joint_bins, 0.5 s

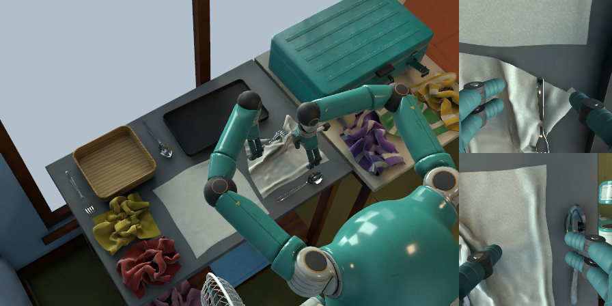R joints 113 47 -67 103 94 -100 -97, 470 -57 860, -4 -8 -100, -100 4 4, 65, tips 0 -44 146, 12 38 146, -12 39 147. L joints 114 44 -68 73 -89 98 54, 595 89 862, -4 0 -100, 100 -1 -4, 68, tips 0 44 146, 12 -40 146, -12 -41 146. Torso joints 355. Base. Camera -211 707 2466, 43 -29 -85, -53 -85 2

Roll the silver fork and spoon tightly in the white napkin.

127 122 128 170 126 145 173 142 128 125 128 128 133 128 128 132 128 129 133 129 125 129 130 120 142 128 129 128 128 124 128 128 125 128 128 128 128 128
